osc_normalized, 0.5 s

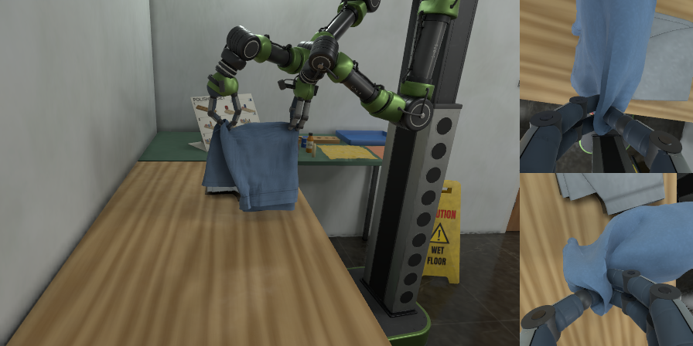R 658 126 1099, -12 2 -99, -97 20 12, 0, tips 0 -9 143, 12 7 146, -12 4 146. L 451 132 1098, 18 -11 -98, -4 -99 11, 0, tips 0 4 145, 12 -10 148, -12 -12 145. Base. Camera 817 1142 1312, -24 -91 -33, -97 24 4

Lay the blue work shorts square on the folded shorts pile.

[0.003, -0.003, -0.001, 0.000, 0.000, 0.000, 1.00, 0.000, 0.000, 0.000, 0.000, 0.000, 0.000, 0.000, 0.000, 0.000, 0.003, -0.003, -0.001, 0.004, -0.001, 0.000, 1.00, 0.000, 0.000, 0.000, 0.000, 0.000, 0.000, 0.000, 0.000, 0.000, -0.134, -0.248, 0.000]
